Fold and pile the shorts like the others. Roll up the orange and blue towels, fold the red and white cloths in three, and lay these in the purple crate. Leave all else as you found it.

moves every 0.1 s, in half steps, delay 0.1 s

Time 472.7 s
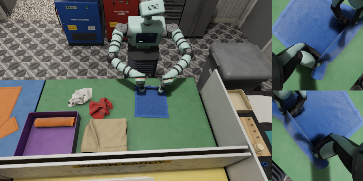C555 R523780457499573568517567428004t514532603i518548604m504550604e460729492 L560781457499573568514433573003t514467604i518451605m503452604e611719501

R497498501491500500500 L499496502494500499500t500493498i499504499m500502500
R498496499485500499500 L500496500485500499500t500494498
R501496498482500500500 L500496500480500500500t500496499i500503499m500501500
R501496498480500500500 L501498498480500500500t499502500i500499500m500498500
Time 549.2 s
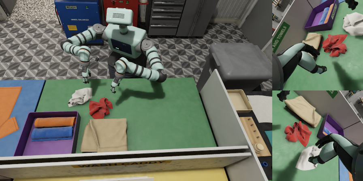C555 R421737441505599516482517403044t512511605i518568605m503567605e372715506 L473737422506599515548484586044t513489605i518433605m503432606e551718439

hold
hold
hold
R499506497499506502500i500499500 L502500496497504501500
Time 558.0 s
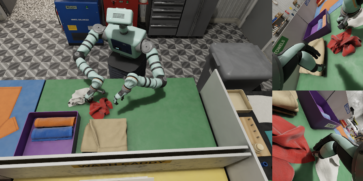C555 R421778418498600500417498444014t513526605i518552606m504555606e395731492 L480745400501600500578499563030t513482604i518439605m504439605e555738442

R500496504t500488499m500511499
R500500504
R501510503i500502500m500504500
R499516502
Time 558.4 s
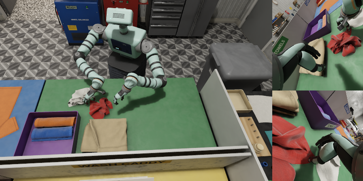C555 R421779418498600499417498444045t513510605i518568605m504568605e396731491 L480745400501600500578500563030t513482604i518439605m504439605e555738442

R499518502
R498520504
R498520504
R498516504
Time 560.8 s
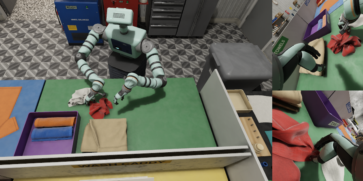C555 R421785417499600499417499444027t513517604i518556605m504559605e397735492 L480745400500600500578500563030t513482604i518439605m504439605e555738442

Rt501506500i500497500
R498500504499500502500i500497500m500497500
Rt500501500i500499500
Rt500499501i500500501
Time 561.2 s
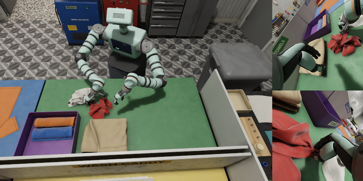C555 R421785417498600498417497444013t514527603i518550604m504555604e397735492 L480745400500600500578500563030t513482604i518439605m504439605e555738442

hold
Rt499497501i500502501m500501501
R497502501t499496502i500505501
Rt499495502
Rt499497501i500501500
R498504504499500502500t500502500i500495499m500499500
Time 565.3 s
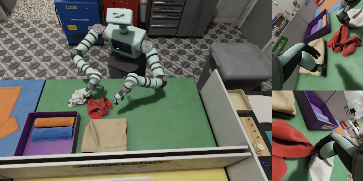C555 R419770421499600500419500441001t513534603i518546604m504548604e390728493 L480745400500600500578500563030t513482604i518439605m504439605e555738442

R486476531500494500500
R486480533500496500500
R486484535500496500500
R486488533500494500500
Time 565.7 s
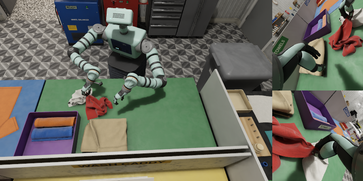C555 R416766427500600500422500438001t514534603i518546604m504548604e383726497 L480745400500600500578500563030t513482604i518439605m504439605e555738442

R486490531
R486492531503496499500
R488494530503494499500
R489494528500494500500
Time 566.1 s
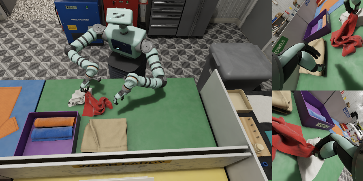C555 R413764434500600500424500435001t514534603i518546604m504548604e377724502 L480745400500600500578500563030t513482604i518439605m504439605e555738442

R489496528500496500500
R490496526500496500500
R493496523
R494496522500498500500
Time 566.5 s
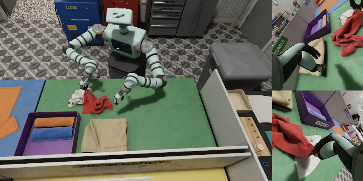C555 R411764439500600500427500432001t514534603i518546604m504548604e372724506 L480745400500600500578500563030t513482604i518439605m504439605e555738442

R494498517502498501500
hold
R500496504
hold
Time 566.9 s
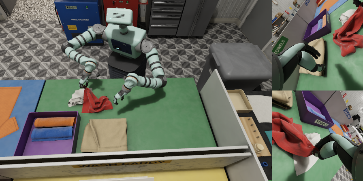C555 R409764442500600500428500431001t514534603i518546604m504548604e370724508 L480745400501600500578499563030t513482604i518439605m504439605e555738442

hold
hold
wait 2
R505498503 B501499499
R513498501498498499500 B502497498
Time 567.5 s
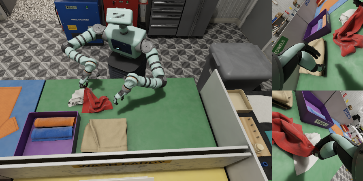C555 R410764442500600500428500431001t514534603i518546604m504548604e370723508 L480745400501600500578500563030t513482604i518439605m504439605e555738442

R517498497 B503494497
R521498497500498500500 B504492496
R527496499500498500500 B504491494
R534496498 B505489493
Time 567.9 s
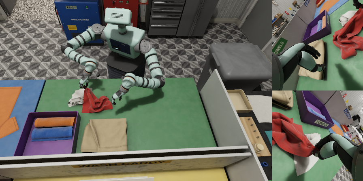C555 R410764442500600500428500431001t514534603i518546604m504548604e369723507 L475745400501600500579499562030t513482604i518439605m504439605e551738442

R541496497500496500500 B506488493
R542496495 B507487493
R542498495499496497500 B507487492
R542498495 B507486492
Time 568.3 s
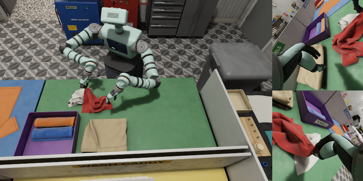C555 R410764442500600500428500431001t514534603i518546604m504548604e368722504 L466745400501600500580499560030t513482604i518439605m504439605e543738440

R541496497500498500500 B507487492
R540496499500496500500 B506487492
R539496496 B506488493
R534496498500498500500 B505489494
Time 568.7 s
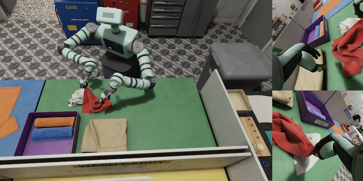C555 R410764442500600500428500431001t514534603i518546604m504548604e365721502 L455745401501600500581499558030t513482604i518439605m504439605e534738438

R528496498500498500500 B504491495
R522496499 B504493496
R517496501 B503495497
R511498501500498500500
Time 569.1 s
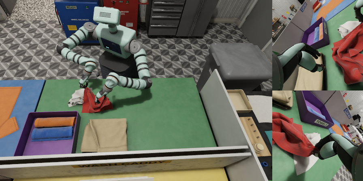C555 R410764442500600500428500431001t514534603i518546604m504548604e364720500 L449745401501600500582499557030t513482604i518439605m504439605e527738438

hold
hold
hold
hold
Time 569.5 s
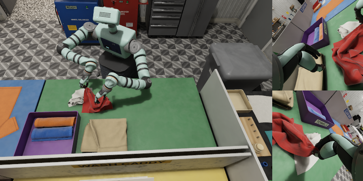C555 R410764442500600500428500430001t514534603i518546604m504548604e364720500 L448745401500600500582500557030t513482604i518439605m504439605e526738438

hold
L486500502500506500500t500501500m500499500
L475504501500512500500t500502500i500498500m500498500
L467508500500514500500
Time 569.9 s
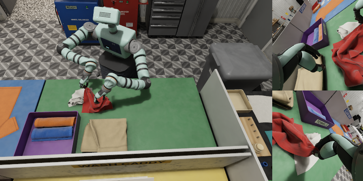C555 R410764442500600500428500430001t514534603i518546604m504548604e364720500 L446746401500600500584499554031t513482604i518439605m504439605e525738437

L461510499500516500500t500502500i500498500m500498500
L455512501497520501500t500503500i500498500m500498500
L453514500497522501500i500498500
L453518500500520500500t500503500i500498500m500498500
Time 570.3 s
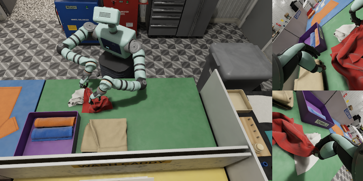C555 R410764442500600500428500430001t514534603i518546604m504548604e365720500 L437749400500600500591500542036t512485604i518436605m503436606e517740437

L453520502500518500500
L453524502499514502500t500501500
L454526503499512502500
L455526506498510499500
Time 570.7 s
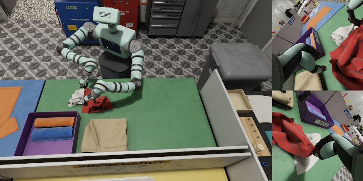C555 R410764442500600500428500430001t514534603i518546604m504548604e365720500 L427755400500600501595500530040t512487604i518435605m503434606e508742437

L456528508498508499500
L459528507499508502500
L462530506499510502500
L465528508500508500500
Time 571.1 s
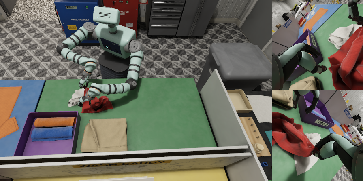C555 R410764442500600500428500430001t514534603i518546604m504548604e364720500 L417762400500600500597500523040t512487604i518435605m503434606e499744438

L469526510500506500500
L474522508497506501500
L479518508497506501500
hold
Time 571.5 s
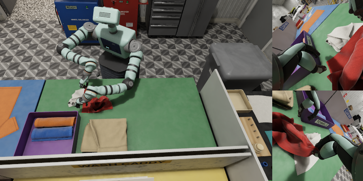C555 R410764442500600500428500430001t514534603i518546604m504548604e364720500 L411768401500600500598500518040t512487604i518435605m503434606e493746440

L498500504
hold
hold
L500510504t500501500i500499500m500499500
L500524504502502501500t500502500i500498500m500498500
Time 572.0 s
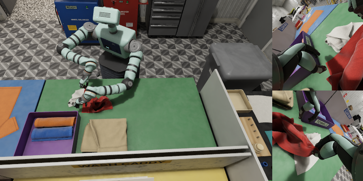C555 R410764442500600500428500430001t514534603i518546604m504548604e364720500 L410769402500600500599500517040t512487604i518435605m503434606e492747441

L501534507501504503500
L501538507499504502500i500498500m500498500
L501534507499504502500
L499530506
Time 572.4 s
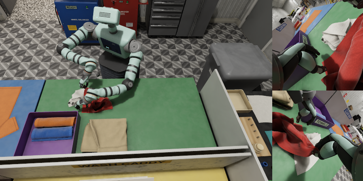C555 R410764442500600500428500430001t514534603i518546604m504548604e364720500 L410777402499600500599501515043t512489604i518433605m503432606e493751442

L500522504
L501516503
L501512503
L501510503
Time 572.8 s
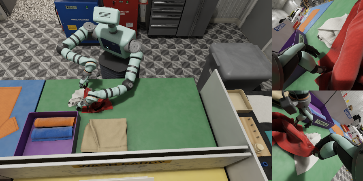C555 R410764442500600500428500430001t514534603i518546604m504548604e364720500 L410783403499600500599501514044t512489604i518432605m503432606e493754444

L501510503
L501510503
hold
L501504503t501499500m500501500
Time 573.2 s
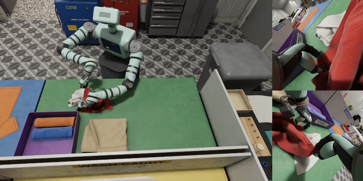C555 R410764442500600500428500430001t514534603i518546604m504548604e364720500 L410785403498600500599502514045t512489604i518432605m503432606e493755444

Lt501495500i500503500m500502500
L499504502499500502500t501499500i500501500
Lt501495500i500503500
Lt501498500m500502500
Lt501496500
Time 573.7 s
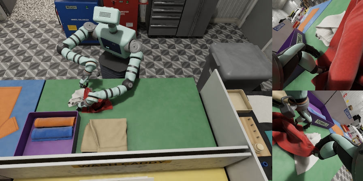C555 R410764442500600500428500430001t514534603i518546604m504548604e365720500 L410785403498600500599502514042t511489604i518434605m503434606e493755444

Lt502492499i500504499m500503499
Lt501496500i500502500m500502500
Lt501496500i500503500m500502500
L499504502t501498500i500501500m500502500
Lm500501500
Lt501493500i500503500m500502500
Lt502489499i500506499m500503499
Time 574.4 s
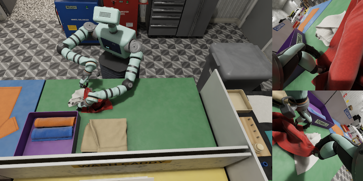C555 R410764442500600500428500430001t514534603i518546604m504548604e365720500 L409785403498600500599502514036t512487604i518439605m503438605e493755444

Lt502488499m500503499
L500504500t501490499i500505499m500504499
Lt501493499i500504499
L499502502499500502500t500495500i500504500m500503500
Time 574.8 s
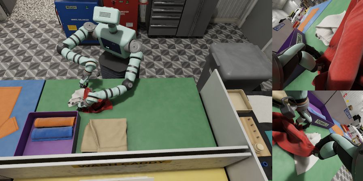C555 R410764442500600500428500430001t514534603i518546604m504548604e364720500 L409785403498600500599502514021t513476603i518445604m504441604e493755444

L499502502t500496500m500503500
L499502502t500497500i500503500m500503500
Lt500496500i500503500m500504500
L499502502499500502500i500503500
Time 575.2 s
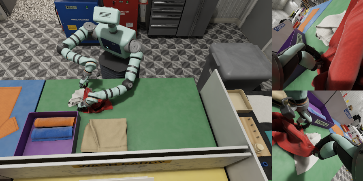C555 R410764442500600500428500430001t514534603i518546604m504548604e364720500 L409785403498600499599502514012t513471602i518449604m504445604e493755445

Lt501497500i500503500m500503500
Lt501497499i500504499m500503499
Lm500503499
L499502502501500503500t500497500m500503500
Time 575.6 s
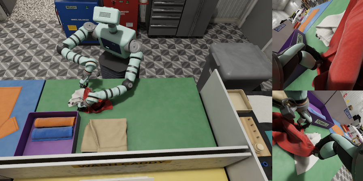C555 R410764442500600500428500430001t514534603i518546604m504548604e364720500 L409785403497600499599503514005t513467602i518452604m504449604e493755445

Li499503499
hold
Lt501497499i500504499m500502499
L499502502
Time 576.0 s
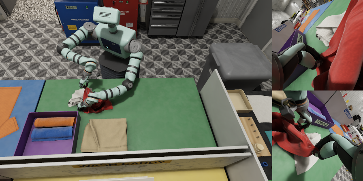C555 R410764442500600500428500430001t514534603i518546604m504548604e364720500 L408785403496600499599504513001t513466602i517453604m504451604e493756445

Lm500502500
hold
hold
Li499504499
Lt501496499
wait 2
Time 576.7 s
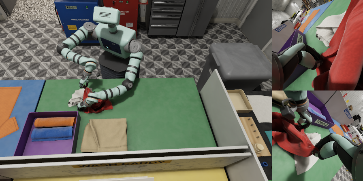C555 R410764442500600500428500430001t514534603i518546604m504548604e364720500 L408785403496600499599504513000t513466602i517454604m504452604e492756445

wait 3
R501488503500496500500 L502490501500498500500
R501478503500494500500 L504476502501494498500
R503472504500492500500 L505466503499494497500i500504499m500502499
R503468504497492501500 L505460503499494497500
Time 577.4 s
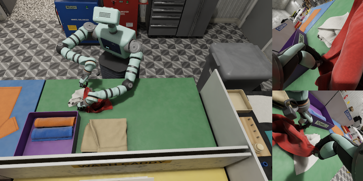C555 R410761442500600500430501428001t514534603i518546604m504548604e364719500 L409783403497600500599503516000t513466602i517454604m504453604e493755444

R503466504497492501500 L505458503501492498500
R502466501497492501500 L507458503501492498500t501495499
R500464500496490503500 L508456502501492498500m500501500e496486494
R500462500496490503500 L508452502501492498500i500504499
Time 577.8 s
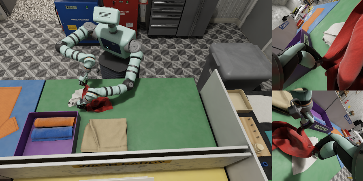C555 R410755442500600499434499424001t514534603i518546604m504548604e363716501 L410775403498600500598502521000t513467603i517454604m503453604e494752442

R500462500495492502500 L509450504499492497500t501494498i500505498
R500460500494492504500 L512450503499490497500m500502499
R500456500493490506500 L514448502499488502500
R501456498494488504500e496498503 L519448502497488505500
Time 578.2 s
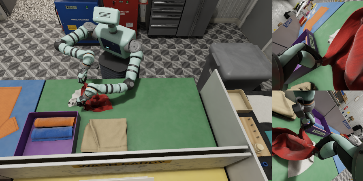C555 R410746441497600494441494420001t514534603i518546604m504548604e362712502 L412764403499600499596501529000t513466603i518454604m503453604e495747440

R501456498494488504500e496500503 L524450500497486505500
R499454497493490506500e499496502 L527450499497486505500
R500452496493490506500 L530446497497486507500
R500452496494488504500 L533446496497486507500
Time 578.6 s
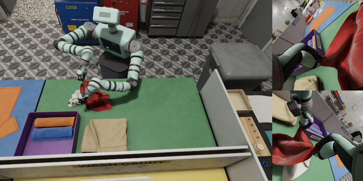C555 R410737440494599489448488415001t514534603i518546604m504548604e362710503 L417753402495600497592506538000t513466603i518454604m503454604e500744438

R498452495492488503500 L535446496497486507500
R498450495491488505500 L534446498497484507500
R498450495493488506500 L534444498497484507500
R498450495493490506500 L537442497497484507500
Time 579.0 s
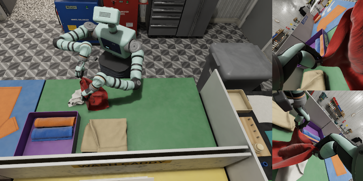C555 R410726438492598483457481412001t514534603i518546604m504548604e361707503 L425741401489599493586513549000t513466603i518454604m503454604e507741437

R498450495493492506500 L534444498497484507500e518482495
R498450495492492507500 L529442498497486507500e513482495
R497450496492492507500 L526440501495486506500e511476494
R495450496492494507500 L522440504495484506500
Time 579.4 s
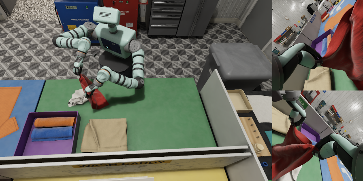C555 R409716436489597478464475410001t514534603i518546604m504548604e362703504 L432729400485598489579519558000t513466603i518454604m503454604e512736435

R495448496492494507500 L518440504495486506500
R496450494492494507500 L517438506492488507500
R494450493493494506500e506496496 L517440506490488506500
R494452495495494506500e506498496 L515440505490488506500
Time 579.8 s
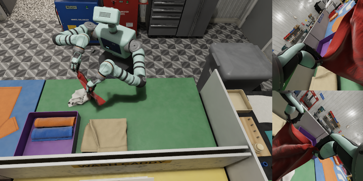C555 R408705434485595472470468410001t514534603i518546604m504548604e363700504 L436716400481596482571526565000t513466603i518454604m503454604e515729434

R494454495494494508500 L514440504491490505500
R494454495492494507500 L513440506491490505500
R494454495493494506500 L514442507490488506500
R494454495493494506500 L512442508492490507500
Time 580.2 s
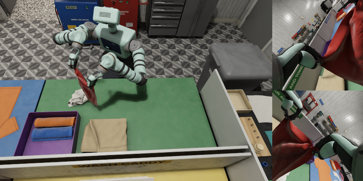C555 R407695432482593467476463410001t514534603i518546604m504548604e364697503 L439704400479594473565534569000t513466603i518454604m503454604e516722434

R494456495493494506500 L511444505493490506500e492476498
R492458494492494507500 L511444505493490506500e489478499
R492460494495494506500 L508446506490490506500
R492458494495494506500 L507446508491490505500
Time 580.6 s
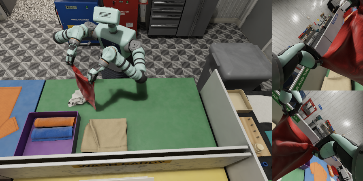C555 R405686429479590462482458411001t514533603i518546604m504548604e365695503 L442692401477591467557541571000t513466603i518454604m503454604e516716434

R494462495493494506500 L507450508493490506500
R493464497493496506500 L506450507493492506500
R493466497496496505500 L504454506493492506500
R493466497496496505500 L503456508494492504500
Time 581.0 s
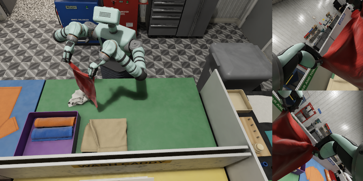C555 R403678427477588458487454412001t514533603i518546604m504548604e367692504 L443681401476588460551547572000t513466603i518454604m503454604e515709434

R493470497496496505500 L503458508494492504500
R495472497494496504500 L501460507494494504500
R495472497495496502500 L501464507496494505500
R495476497496496503500 L502470505496494503500
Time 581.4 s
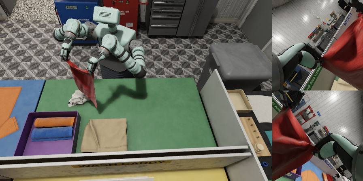C555 R402672426476585454491451413001t514533603i518546604m504548604e368690504 L444673402475586455545551573000t513466603i518454604m503454604e513704435

L500480504
R499494502 L498492504497500501500
L500496504
hold
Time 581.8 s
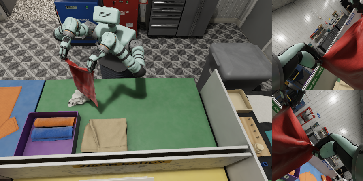C555 R401670425475585453493450414001t514533603i518546604m504548604e368689504 L444670402475585453543553573000t513466603i518454604m503454604e512701435

L500496504
hold
hold
hold
